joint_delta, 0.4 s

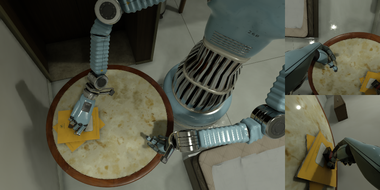R joints 60 65 -100 69 -41 -25 115, 634 -426 529, 18 -47 -87, 94 35 1, 17, tips 17 60 128, 16 118 128, 7 69 80, -10 65 57, -22 63 51. L joints 57 20 -46 76 57 -76 138, 550 -97 592, -3 -93 -36, -1 -36 93, 32, tips 16 -65 127, 25 -113 128, 7 -114 128, -11 -114 122, -27 -117 106. Torso joints 227. Camera 757 -65 1501, -38 -17 -91, -49 87 4

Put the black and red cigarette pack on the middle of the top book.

R500500500500500500500505t500495500i500505500m500499500r500500500l501500500 L500500500500500500500501t500500500i500500500m500500500r500500500l499500500
